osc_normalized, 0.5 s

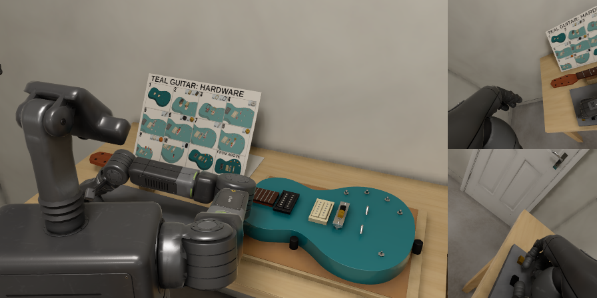R 474 139 15, 4 9 -99, 40 91 10, 11, tips 18 28 106, 18 65 107, 6 43 74, -10 40 66, -22 39 60. L 389 271 460, 1 -1 -100, -100 0 -1, 96, tips 15 12 123, 21 -106 124, 4 -106 125, -13 -107 122, -28 -104 102. Base. Camera -529 -263 817, 86 2 -51, 1 -100 -2

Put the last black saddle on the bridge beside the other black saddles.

[-0.007, -0.012, -0.006, 0.000, 0.000, 0.000, 0.78, 0.000, 0.000, 0.000, 0.000, 0.000, 0.000, 0.000, 0.000, 0.000, 0.000, 0.000, 0.000, 0.000, 0.000, 0.000, 0.000, 0.000, 0.000, 0.000, 0.000, 0.000, -1.00, 0.000, 0.000, 0.000, 0.000, 0.000, 0.000, 0.000, 0.000, 0.000, 0.000, 0.000, 0.000, 0.000, 0.000, 0.000, 0.000, 0.000, 0.000]
